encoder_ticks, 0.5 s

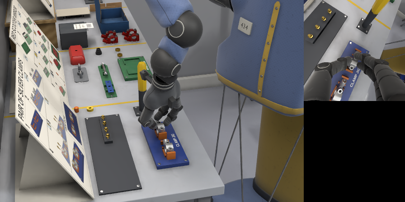R joints 126 2 -122 115 -70 37 9, 547 -2 58, -19 -38 -91, -98 2 20, 9, tips 0 -19 177, 15 8 177, -15 18 178. Torso joints 516. Base. Camera 1287 977 813, -52 -70 -49, -80 60 -2
3476,2075,661,3362,1253,2472,2150,9,0,-19,177,15,8,177,-15,18,178,516,0,0,2048

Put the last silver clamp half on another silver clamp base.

3472,2073,660,3361,1254,2467,2151,5,0,-16,175,15,8,177,-15,16,177,516,0,0,2048
